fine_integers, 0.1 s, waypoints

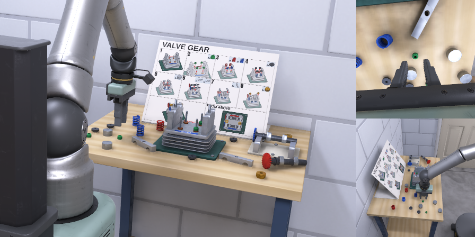R 605 93 60, 0 0 -100, -100 0 0, 30. Camera -808 -461 545, 92 24 -29, 28 -96 8
60466,9308,5984,-22246,22180,13,2967

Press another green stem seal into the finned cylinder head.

60465,9311,4484,-22326,22091,-62,2967
